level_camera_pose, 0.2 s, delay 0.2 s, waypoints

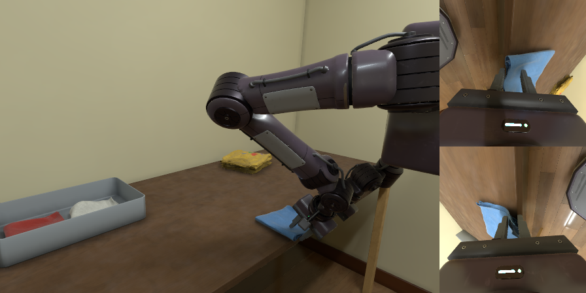R 320 450 841, -53 80 27, 56 57 -59, 20. L 244 450 769, -23 80 55, -56 -57 59, 34. Base. Camera 1271, 0 25 97, 100 -2 0
R580613460447580527556557441020 L561613442477580555444443559034 B500500500

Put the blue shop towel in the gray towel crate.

R581613459446580526556557440005 L562613441476580555443443560007
